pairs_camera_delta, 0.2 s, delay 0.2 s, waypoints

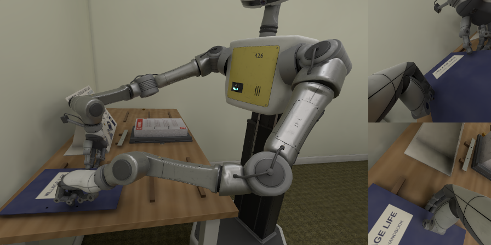R -365 173 708, -3 96 -27, -3 27 96, 23, tips 15 31 134, 25 70 136, 7 71 135, -11 43 71. L -325 233 528, -45 84 30, 89 44 8, 0, tips 22 -47 87, 19 -51 134, 6 -47 80, -11 -43 72. Base. Camera 1180, 6 -95 -31

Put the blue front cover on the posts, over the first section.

R: position x=+2 y=-8 z=-10 rotation rx=-12.0 ry=-0.8 rz=+0.4 grip=-1 thumb thumb_x=+0 thumb_y=+0 thumb_z=+0 index index_x=+0 index_y=+0 index_z=+0 middle middle_x=+0 middle_y=-1 middle_z=+0 ring ring_x=+0 ring_y=+1 ring_z=+0 | L: position x=+0 y=+5 z=+2 rotation rx=+0.1 ry=+0.0 rz=-0.4 thumb thumb_x=+0 thumb_y=+0 thumb_z=-1 index index_x=-1 index_y=-2 index_z=+1 middle middle_x=+0 middle_y=+1 middle_z=+1 ring ring_x=+0 ring_y=+0 ring_z=+0 | base forward=+0 left=+1 turn_left=+0.1
